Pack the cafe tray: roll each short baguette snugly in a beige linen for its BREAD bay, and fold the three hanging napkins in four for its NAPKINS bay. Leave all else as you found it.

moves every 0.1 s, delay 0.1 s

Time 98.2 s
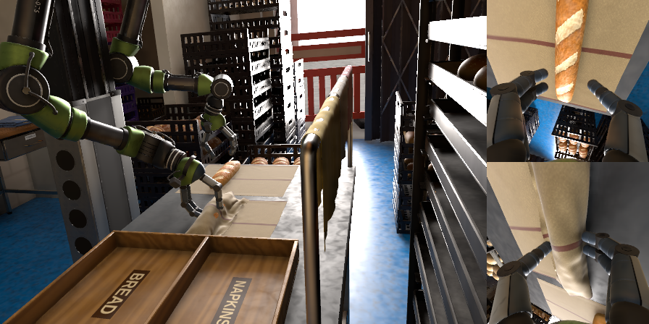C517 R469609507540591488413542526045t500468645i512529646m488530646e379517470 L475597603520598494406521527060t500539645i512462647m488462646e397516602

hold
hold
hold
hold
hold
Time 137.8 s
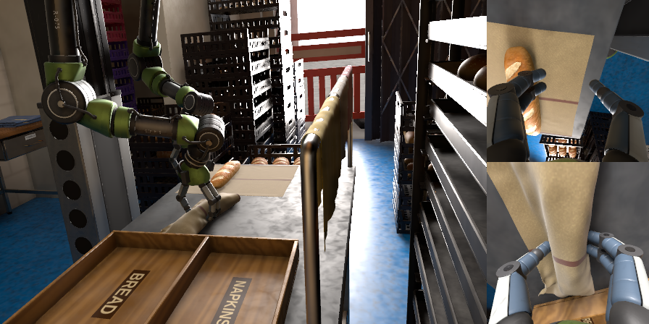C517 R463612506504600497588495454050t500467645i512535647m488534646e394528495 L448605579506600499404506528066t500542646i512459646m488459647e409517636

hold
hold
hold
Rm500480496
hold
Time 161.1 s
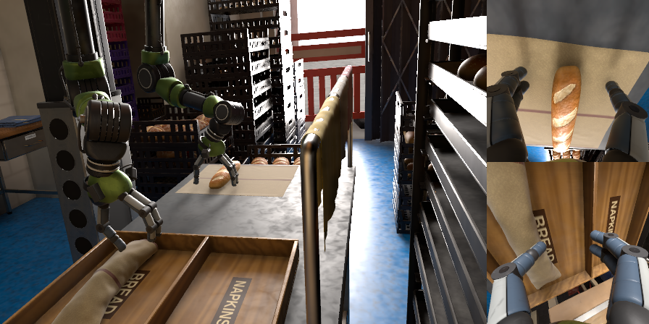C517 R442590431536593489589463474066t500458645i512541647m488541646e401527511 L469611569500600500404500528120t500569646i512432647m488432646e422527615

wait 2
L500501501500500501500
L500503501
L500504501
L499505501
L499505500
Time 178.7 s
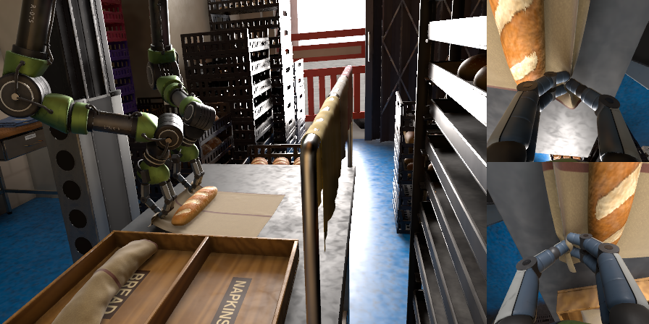C517 R436609509506600498595494469000t500495643i512507646m488506645e371521489 L450609556505600498405506531000t500506643i512494645m488493645e427525624

R507488497498500496500i500491496 L507488498499500496500
R509489497498500496500 L510489497499500496500
R510490497499500496500 L511490497499500497500
R511492496499500497500 L512492497499500497500
R511494496499500497500 L511494497499500497500
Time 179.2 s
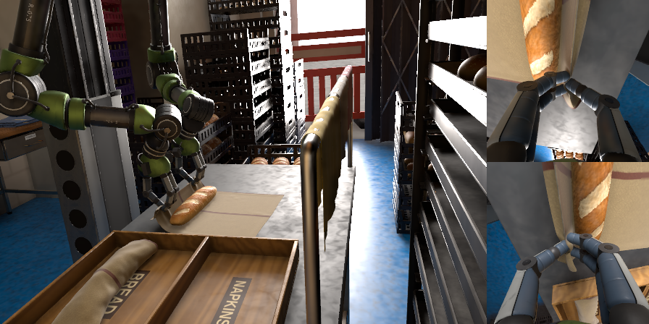C517 R439604508512599496594488469000t500495643i512507646m488506645e369520488 L454604555511599496406511531000t500506643i512494645m488493645e426525626

R511495496 L512496497
R512496496499500498500 L513497496499500498500
R513497496499500498500 L513497496499500498500
R514498496499500498500 L513497496
R513498496499500498500 L514498496500500498500
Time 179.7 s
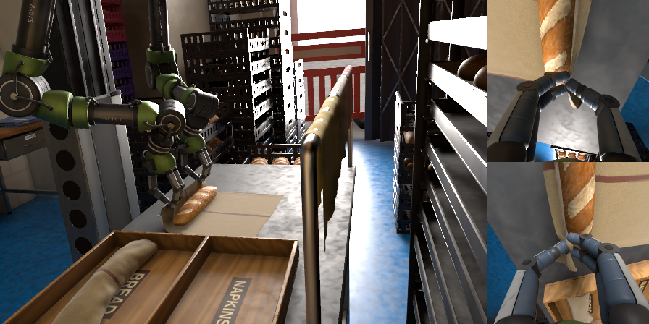C517 R444602506515599495594484469000t500495643i512507646m488506645e371521490 L459602553514599495406515531000t500506643i512494645m488493645e426525624

R513498496 L514498496500500498500
R513499495499500498500 L514499496500500498500
R514499495 L513500496
R513500495 L514500496
R513500496 L514501496
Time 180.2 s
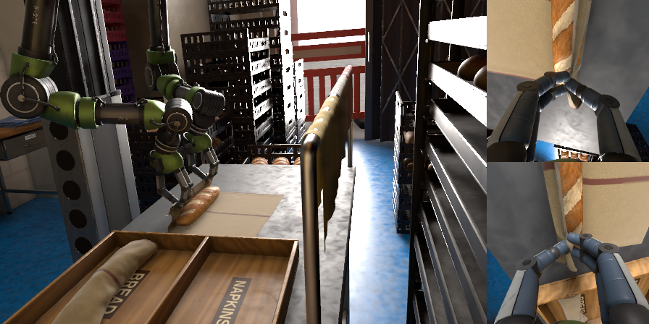C517 R450602505517598494593482469000t500495643i512507646m488506645e374523492 L465602552516599494406517531000t500506643i512494645m488493645e427526620

R513501496 L514501496
R512501496 L512502497
R512502496 L512501497
R511502497 L511501497
R509502497500500500500 L509502498
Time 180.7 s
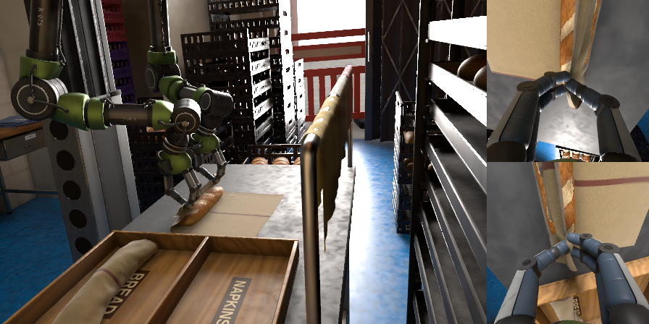C517 R456602503518598494593482469000t500495643i512507646m488506645e379524494 L471602550516599494406517531000t500506643i512494645m488493645e428527616

R507501498 L507502498
R506501498 L506502498
R504501498 L505501499
R503501499 L503501500
L502500500
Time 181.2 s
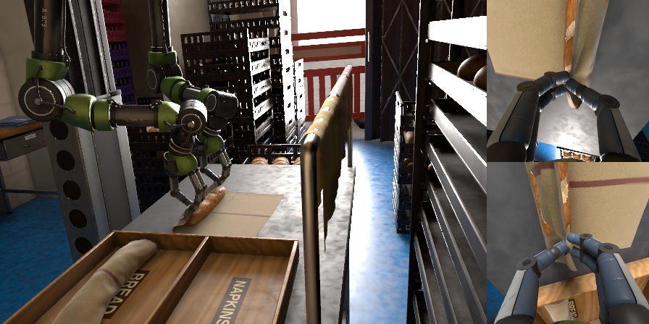C517 R459603502517598494593482469000t500495643i512507646m488506645e382525495 L474603549516599494406517531000t500506643i512494645m488493645e430528613

hold
hold
hold
R504499498i500492496 L504499499t500492496
R509498496t500498499i500502499m500502499 L509498497t500502500i500498500m500498500
R511498496t500478503i500520502m500521502 L512499496t500522503i500479502m500479502
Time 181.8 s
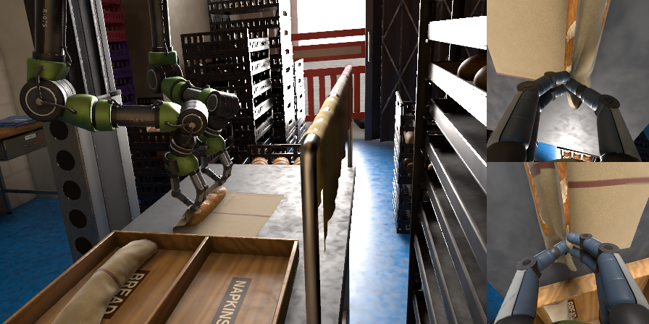C517 R460603502517598494593482469000t500495643i512507645m488506645e383526495 L475603549516599495406517531000t500506643i512494645m488493645e430528612

R510500497t500466503i500530502m500534502 L511500497t500534503i500467502m500470502
R508501497t500468502i500528501 L509501497t500532502i500472501m500473501
R508501497t500480500i500520499m500520499 L507501497t500520500i500480500m500480500
R508501498m500509499 L507501497i500490499m500489499
R508501498t500496500i500505500 L508501497
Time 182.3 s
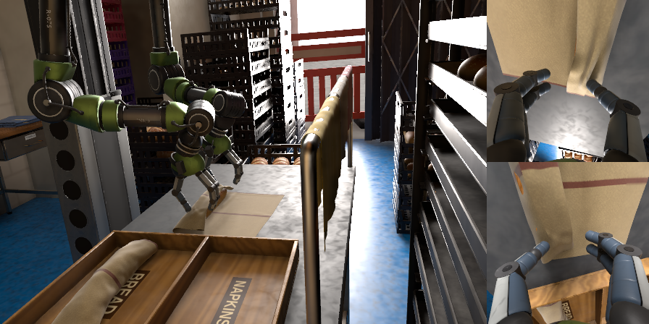C517 R465603500517598494593482469060t500461646i512537647m488538647e387527495 L480603547516599495406517531059t500540646i512463647m488464647e432528609

R509502497 L509502497t500502500
R510503497 L510504497
R511504496500500501500 L511505497500500500500
R511506496501500502500 L512507496500500501500
R513508496 L513509496500500501500
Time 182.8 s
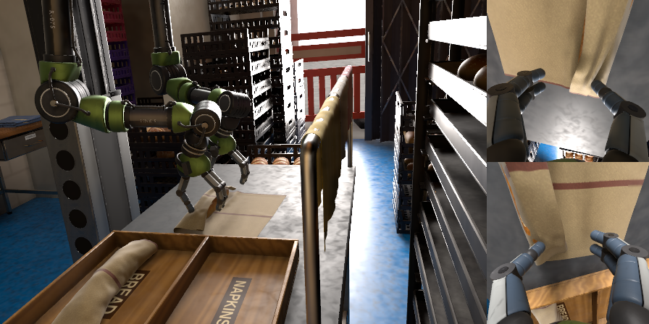C517 R468604499517598495593482469069t500456645i512542647m488542647e391527496 L483604546515599495406516531070t500545645i512458647m488458647e435529606

R514509496501500502500t500502501 L514511496501500501500t500497500
R514511496t500504501 L514512496501500500500
R514513495500501501500 L514514496501500500500t500494501
R514515495499501500500t500506501 L514516496t500492502
R515517496499501499500t500509501 L514517495500499499500t500489502
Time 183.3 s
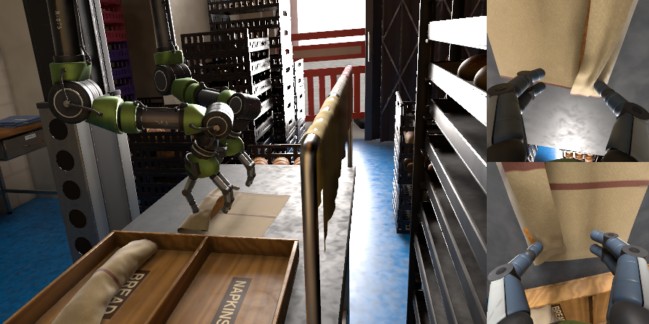C517 R472605498511599497594489469073t500451645i512542647m488542647e400528496 L487605545509600496406510532075t500550644i512458647m488458647e440529600

R513517496499500499500t500509502 L512511495t500497501
R512518496499500498500t500510502 L511507496500500501500t500501500
R509509496499500498500t500502501 L509505497500500501500t500503500
R507503497500500499500t500499500 L508504498500500501500
R507502498500500500500t500497499 L507502498501500501500
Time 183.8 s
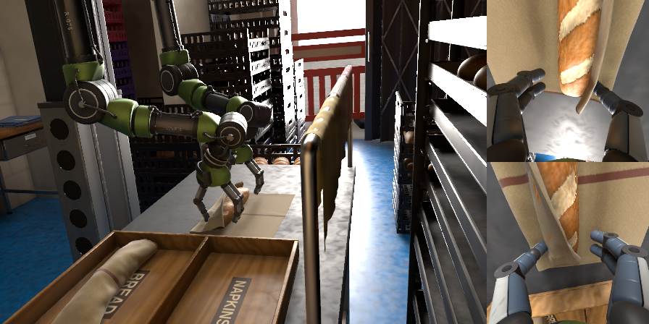C517 R478611496508600497595491469064t500460646i512542647m488542647e407529496 L493611543508600497406509532067t500542646i512458647m488458646e445529596

R506502499 L507502498
R508502498500500501500t500498499 L507502498501500501500
R508501498 L508501497500500501500
R508501497t500499500 L507501498t500500499
R507500498 L508500497
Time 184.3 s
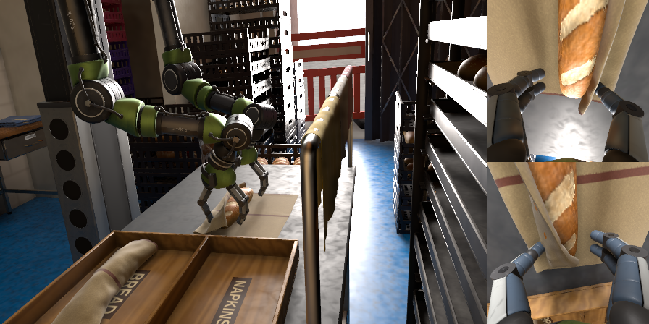C517 R482611495507600498595492469068t500457645i512542647m488542647e412529496 L497612542507600498405507532068t500543646i512458647m488458646e449528593

R508499498 L508500498
R509498498 L508499497
R509498497t500501500 L509498498
R510498497 L510497497
R511496497 L511496497
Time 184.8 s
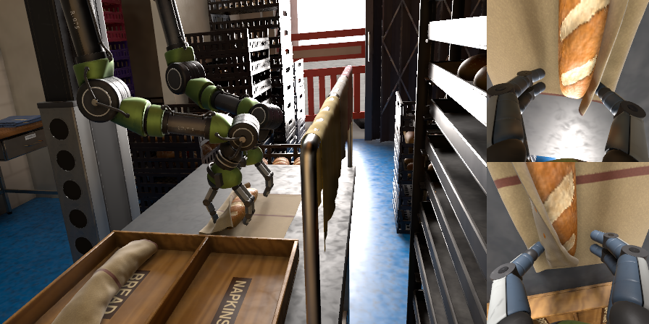C517 R485611494507600498595492469069t500456645i512542647m488542647e416528496 L500612541506600498405507532069t500544645i512458647m488458646e452527590

R511495497 L510495497t500499501
R511494497500500499500 L511494497500500499500
R510494497 L511494497
R507496498
L503498499500500499500
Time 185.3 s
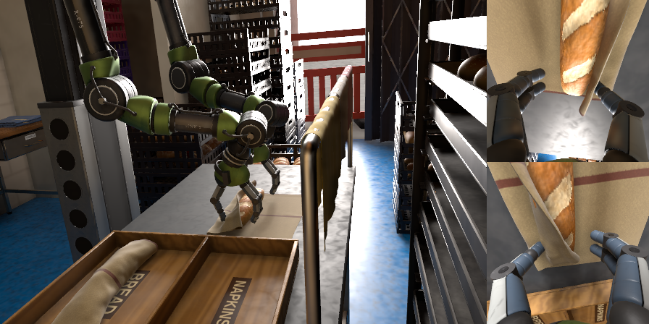C517 R490609492508600498595492469068t500456645i512542647m488542647e420528495 L505610539507600498405507532068t500543646i512458647m488458646e455526588

hold
hold
R499499500
hold
hold
hold
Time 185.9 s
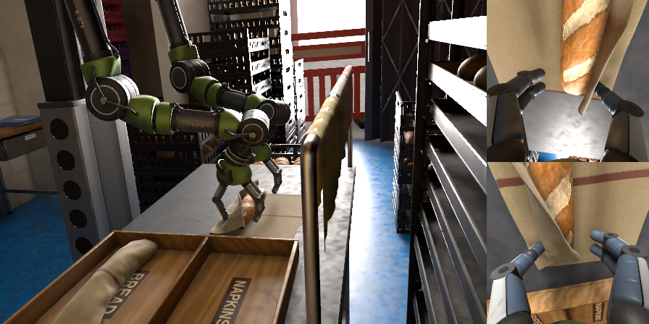C517 R491609492508600498595492469068t500456645i512542647m488542647e421528495 L506609539508600498406508532068t500543646i512458647m488458646e455526588

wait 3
Re501495500 L499500500e502494498
Re503489500 Le504488497
Re505484500 Le505483496
Re506483499 Le506482496
R499499500 L500499501
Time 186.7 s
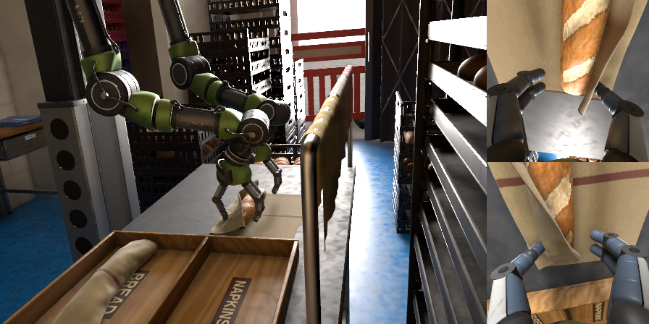C517 R491609492508600498595492469068t500457645i512542647m488542647e421525495 L506609539508600498405508532068t500543646i512458647m488458646e456523587

hold
hold
hold
hold
R499501501 L499501500500500501500
R499503501500500501500 L499502500
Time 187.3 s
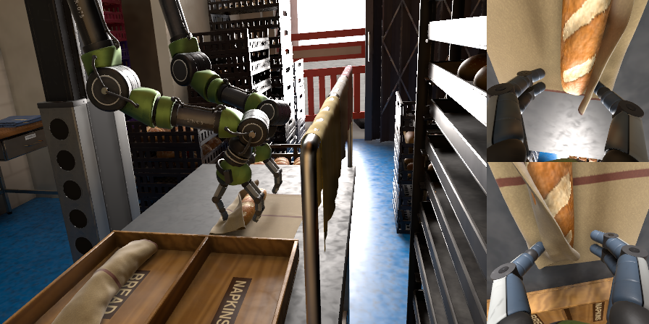C517 R491609492508600498595492469068t500457645i512542647m488542647e422522495 L506609539508600498405508532068t500543646i512458647m488458646e457520587

R499505501501500502500 L499504500500499502500
R500506500501500503500 L499505500501499503500
R500506500501499503500 L499506500501499504500
R501506500501499504500 L500506500501499504500
R500507500501499504500 L500506501501499504500
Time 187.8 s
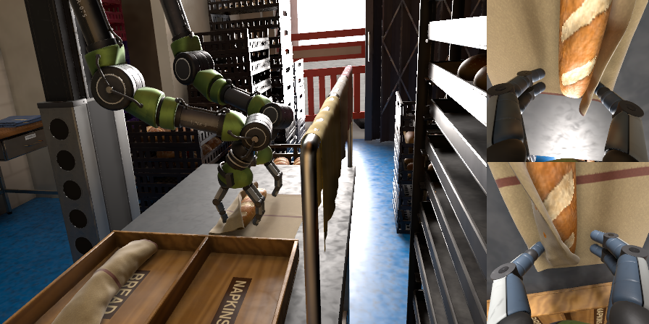C517 R491611492505600499595495469068t500457645i512542647m488542647e425522495 L506611539504600498405504531068t500543646i512458647m488458646e460520585

R500507500501500504500 L500506501501499503500
R500506501501500503500 L499505501501499503500
R500504501 L499504501e510493493
L499502500
R499501500
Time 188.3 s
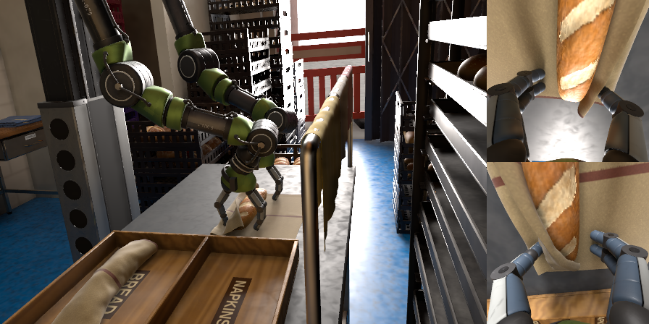C517 R491614492500600500595500469068t500457645i512541647m488542647e430521494 L506614539499600500404499529068t500543646i512458647m488458646e464518582

Ri500501500
hold
R499501501500500501500 Lt500500499
hold
hold
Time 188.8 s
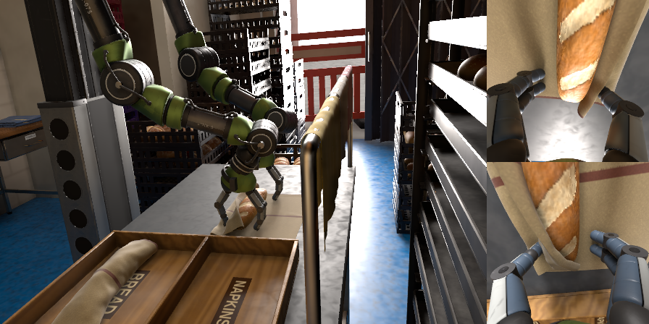C517 R492614492500600500595500469068t500457645i512541646m488542646e431520494 L506614539499600500404500529068t500543645i512458646m488458646e464517581

hold
Lm500500501
hold
Ri500502500
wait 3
R497501501 L497501501
R495501501t500501501 L495501502
R492501502 L491501503
R489501503 L488501504
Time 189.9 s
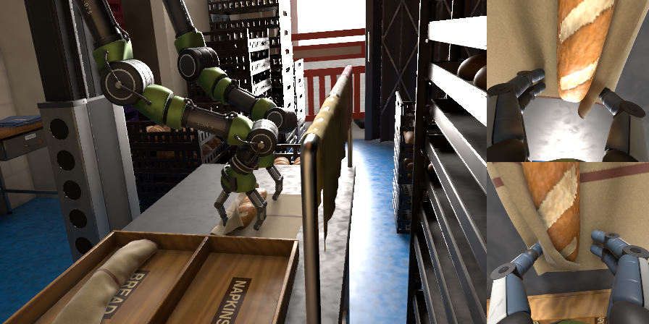C517 R491614492500600500595500469069t500457645i512543646m488542646e431520494 L506614539500600500404500529068t500543645i512458646m488458647e464517582

R486501504t500499500i500499501 L486501505t500500501
R485501505 L485501505m500502500
R484501505 L484501505m500503500
R485501505i500497500 L484501505
R485501505t500499499 L484501506m500503500
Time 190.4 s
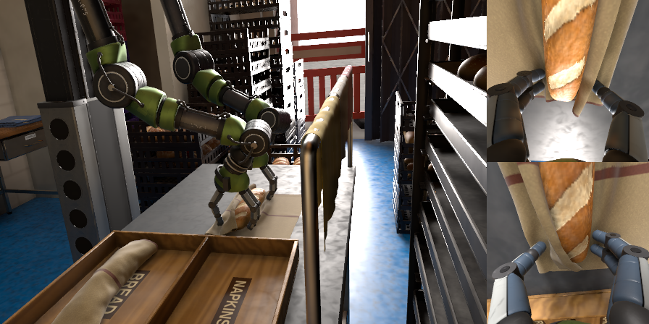C517 R487614493500600500595500470069t500457646i512545647m488543647e426521495 L501614540500600500404500529068t500543646i512458646m488457647e459519585

R485501505i500496500 L484501506
R485501505i500496500 L484501506
R484501505 L484501506t500501499
R484501505i500496500 L484501506
R484501505m500499500 L484501505m500502500
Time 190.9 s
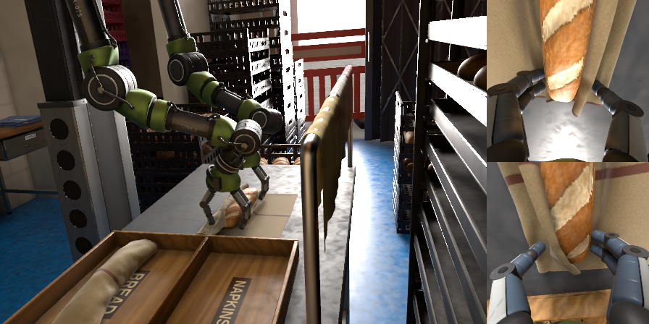C517 R481614495500600500595500470069t500456645i512542647m488542647e419522495 L495614542500600500404500529068t500543646i512458646m488458647e454521589

R486501505 L485501505
R488501504 L487501504
R490501503 L490501504m500502500
R492501502 L492501503
hold
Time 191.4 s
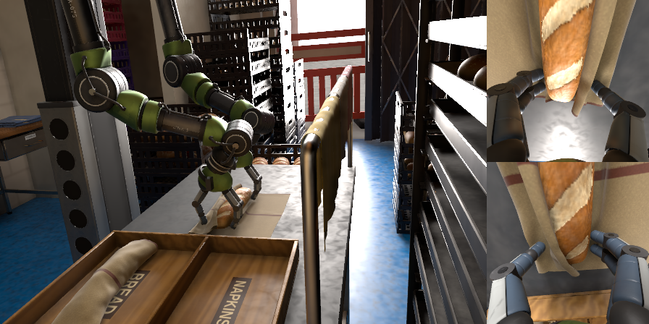C517 R476614497500600500595500470069t500456645i512541646m488542646e414523496 L490614544500600500404500529068t500543645i512458646m488458646e450522592

hold
Rt500501501
Ri500498501 Li500501500
Lt500500501
Ri500499501
hold
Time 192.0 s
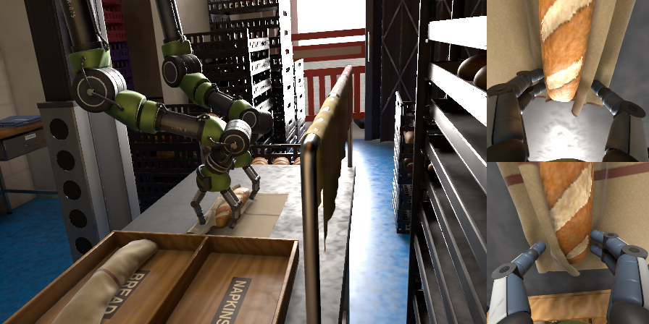C517 R475614497500600500595500470068t500457646i512542647m488542646e413523496 L489614544500600499404500529068t500544645i512458646m488458646e449522592

Ri500499500 Li500501501
Rt500500499 Lm500501501
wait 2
R498500500500500500500t500508500i500491500m500492500 L499499501t500492500i500509500m500509500
R498498500500500499500t500512500i500488500m500488500 L499498501500500499500t500488500i500512500m500512500
R498497500499500498500t500512500i500488500m500488500 L499497501t500488500i500512500m500512500
R499495501t500503500i500498500m500498500 L499496500499500498500t500496499i500503499m500503499
R499495501499500498500t500509499i500492499m500494499 L499495500499500498500t500490497i500508498m500508498
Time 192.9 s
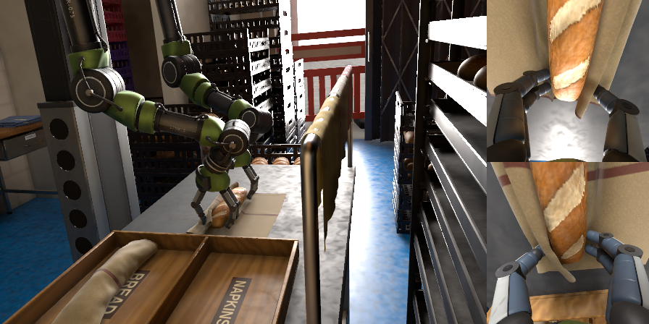C517 R475614497501600500595499469051t500465645i512535647m488533647e412523496 L489613544500600499404501529049t500534646i512467647m488468647e448522593

R500495501499500498500t500516497i500488498m500489498 L499495500499500497500t500484496i500513497m500512497
R500497500499500497500t500517496i500486497m500488497 L500496500499500497500t500483496i500514497m500513497
R500497500 L500497500
R501497500499500497500t500516496m500488497 L501497500499500498500
L501498500500500498500
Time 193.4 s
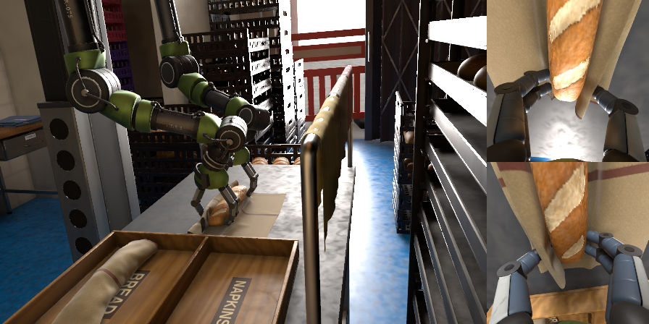C517 R475612497504600498595495469049t500467645i512535647m488532646e410523496 L489612544504600498404504529047t500532645i512467646m488469646e446522595

R503498500 L502498500
R504498499 L503498499500500499500
R504498499 L504498499
R503499499i500486497 L503499499
hold
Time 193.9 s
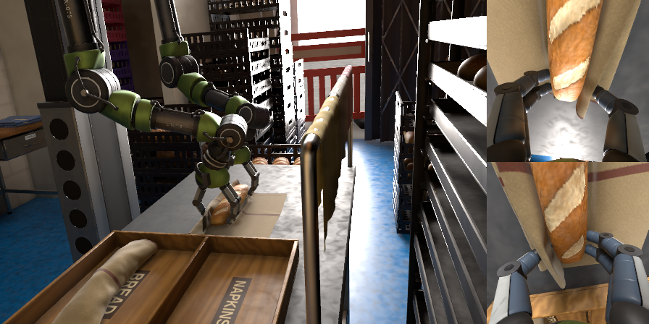C517 R477611496506600498595494470049t500468645i512535647m488532646e410523496 L491611544506600498405506529047t500532645i512468646m488469646e446522595

hold
Rm500488498
hold
hold
hold
hold
L499499500
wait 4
R500499501
hold
hold
hold
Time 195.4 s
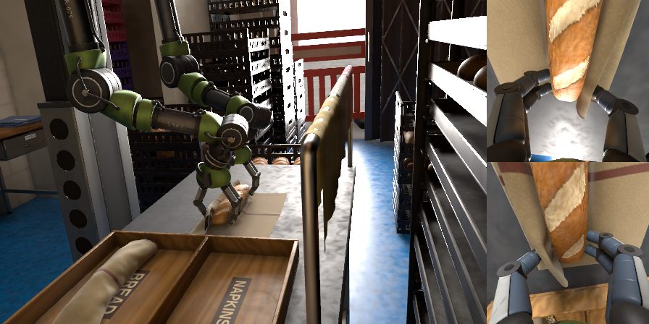C517 R477611496506600498595494470049t500468645i512535647m488532646e410523496 L491611544506600498405506529047t500532645i512467646m488469646e446522595

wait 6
R499498501500500499500 L499498500
R498496501 L498496500
R497494501 L497494501499500499500
R496493502499500498500 L496493501
R495494502 L494494502
R493495503 L492495502500500499500
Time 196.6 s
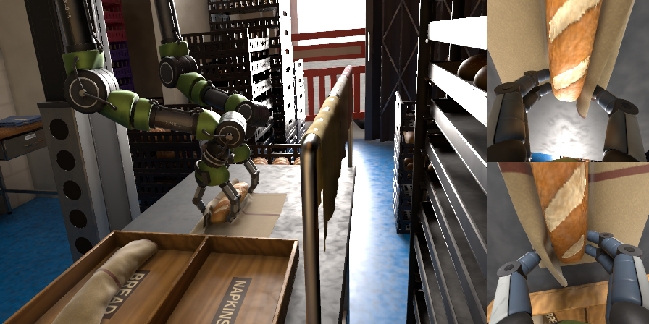C517 R477610496507600497595492470049t500468645i512535647m488532646e409523496 L491609544507600497405507529047t500532645i512468646m488469646e445522596

R491497503 L491497503
R490497504 L489497503
R489498504 L488498503
R488498504 L488499503
R488499504 L488499503
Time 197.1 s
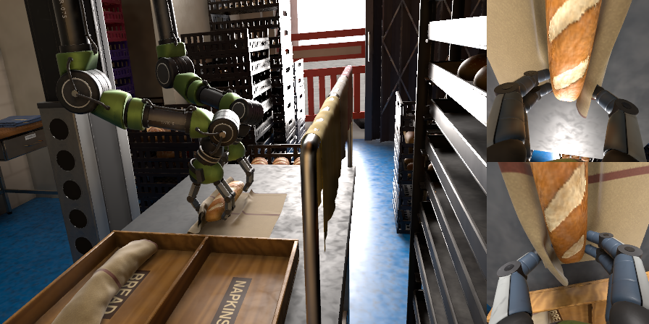C517 R473609497508600497595492470049t500468645i512535647m488532646e404523496 L487608545507600497405508530047t500532645i512467646m488469646e442523599

R488500505 L488500504
R488501505 L488500504
R489501504 L489501503
R490502504 L489502503
R491503503 L490503503
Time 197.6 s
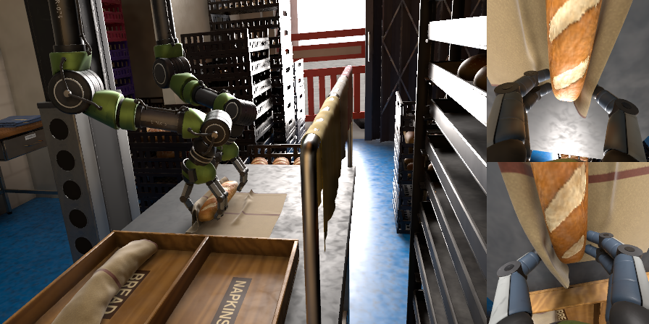C517 R468609499508600497595492470049t500468645i512535647m488532646e399522496 L482608546507600497405508530047t500532645i512467646m488469646e439523601

R493504503 L492504502
R495504502501501501500 L495505501500500501500
R497504502 L497505500
R498504501 L498504500500500502500
R499502501500500501500
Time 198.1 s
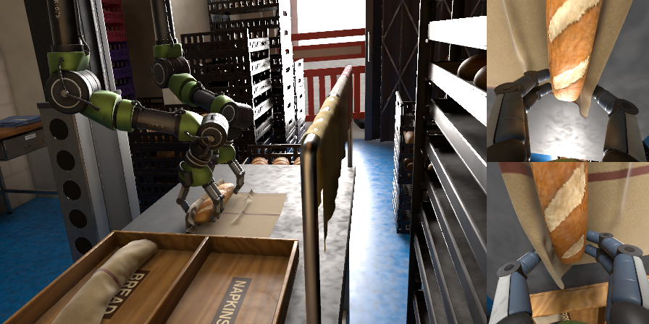C517 R466611500507600498595493470049t500468645i512535647m488532646e398522496 L479611547507600498405507530047t500532645i512467646m488469646e438523603

hold
R500499501500500500500
hold
hold
R499500501
hold
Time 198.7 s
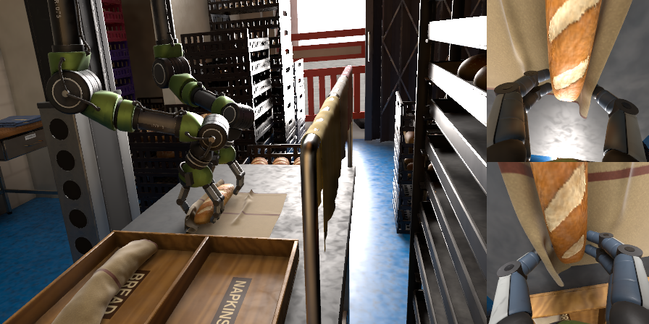C517 R466611500506600498595493470049t500468645i512535647m488532646e398522496 L479611547506600498405506530047t500532645i512467646m488469646e438523602

hold
hold
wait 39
R501499500t500514497 L500499499500500499500t500485497i500513498m500512498
R501498500500500499500t500507499i500492499m500494499 L501498499t500492498i500507499m500505499
R501498500499500498500t500498500i500499500m500502500 L500498499499500498500t500502500i500499500m500497500
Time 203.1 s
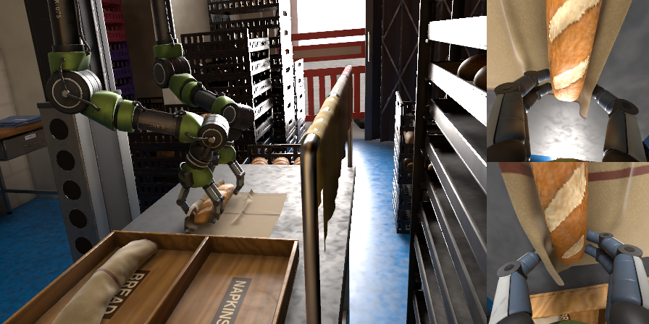C517 R466611500506600498595493470049t500468645i512535647m488532646e398522496 L480611547506600498405506530047t500532645i512467647m488469646e438523602

R499498501499500497500t500494500i500503500m500505500 L499498499499500497500t500507500i500495500m500493500
R497498501499500496500t500494500i500504500m500506500 L497498500499500496500t500507500i500494500m500492500
R496498501499500495500t500494500 L496497501499500495500m500494500
R495498501498500495500t500498500m500502500 L495498503498500495500i500498500m500498500
R494498502498500495500 L494498503498500495500
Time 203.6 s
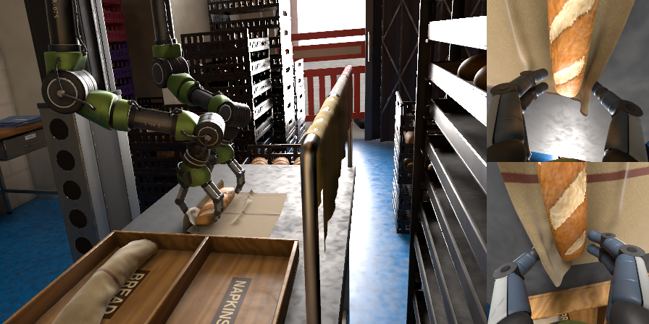C517 R465611500511599497595488470061t500460645i512538647m488538647e396522496 L479610547511599496405511530060t500539645i512462647m488462646e437523604

R494497502497500493500 L495498502498500493500
R493497502497500492500i500499500 L494497502498500492500
R493497502497500491500 L493497502497500491500
R493496502497500490500 L492496503496500490500
R492496503497500490500 L492496503496500490500
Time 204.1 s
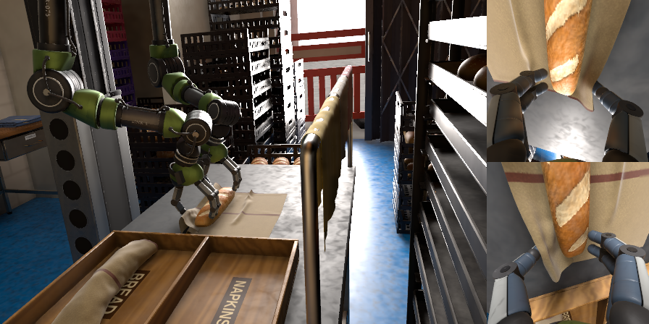C517 R463609500522597493593477471061t500460645i512538647m488538647e388521495 L477609547521597493407522529061t500540645i512462647m488462646e432522610

R492496503497500490500 L492496503496500490500
R491496503497500490500 L492496503496500490500
R491496503496500489500 L491496503496500489500
R491496503496500489500 L490496503497500490500
R491496503497500490500 L490496503497500491500
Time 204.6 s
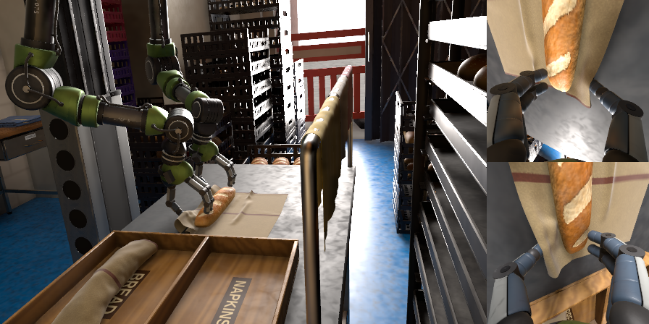C517 R460608501536592488588462472060t500460645i512538647m488538647e377518492 L474607548536592488412538527061t500540645i512462647m488462646e428521619

R491497503 L492496503498500494500
R491497503499500496500 L492498503498500496500
R492498503 L493498502
R492498502 L493498503
R493498502 L493498503
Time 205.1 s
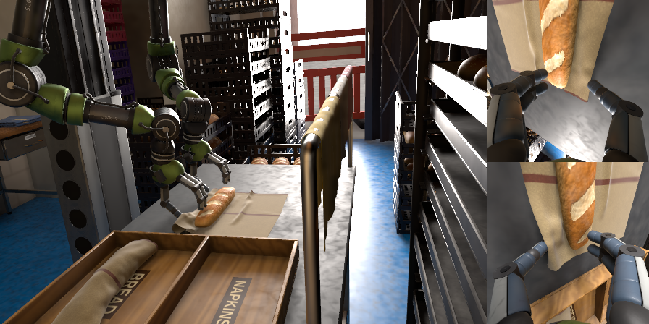C517 R457607502544589486585454473060t500460645i512538647m488538647e371515488 L471606549543589486415546526061t500540645i512462647m488462646e427519625

R494498502 L493498502
R495499502
R497499501 L497499501
hold
hold
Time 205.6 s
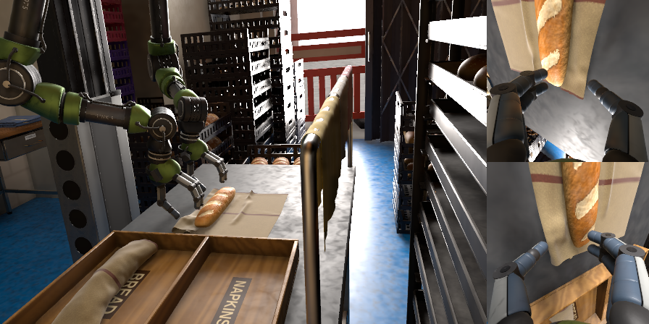C517 R455606503544589486585454473060t500460645i512538647m488538647e369514486 L469606550543589486415546526061t500540645i512462647m488462646e427519627

L500500500
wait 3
L500500500
hold
hold
R498499501501499502500t500508500i500491500m500492500 L498498500501499502500t500492500i500508500m500508500
R496497502502498505500t500512500i500488500m500488500 L496497501502498505500t500488500i500512500m500512500
R495497503502498507500t500512500m500489500 L495497501502498507500t500488500i500512500m500511500
R495498503502499507500t500503499i500497499m500497499 L495499501502499508500t500497500i500502500m500502500
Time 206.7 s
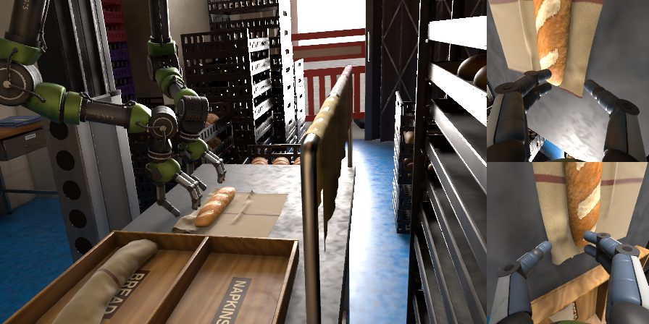C517 R454605503541590488587457474044t500469645i512530647m488530647e369514487 L468605550541591488413542526045t500531645i512470647m488470646e427519627

R495500502502500507500t500502500i500497500m500497500 L496500501502500508500t500498500i500503500m500502500
R496501501503500508500t500502500i500498500 L496501501503500508500t500498500m500502500
R497502501503500508500t500506499i500495499m500496499 L497502501503500508500t500494499i500505499m500505499
R497503501503500508500t500500501i500499500m500499500 L497503501503500508500t500499500i500501500m500501500
R497505501502500509500t500500501 L497505501503500508500t500497499i500504499m500503499
